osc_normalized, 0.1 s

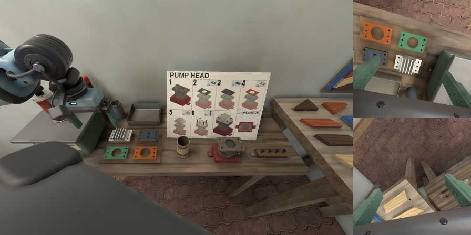R 387 -409 1056, 1 1 -100, 0 100 1, 110. L 329 375 982, 1 0 -100, -43 90 -1, 110. Base. Head 24 47. Camera 193 32 1294, 62 28 -73, 41 -91 0

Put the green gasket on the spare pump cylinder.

[0.000, 0.000, 0.000, 0.000, 0.000, 0.000, -1.00, -0.017, -0.011, -0.146, 0.000, 0.004, 0.004, -1.00, 0.000, 0.000, 0.000, 0.000, 0.000]
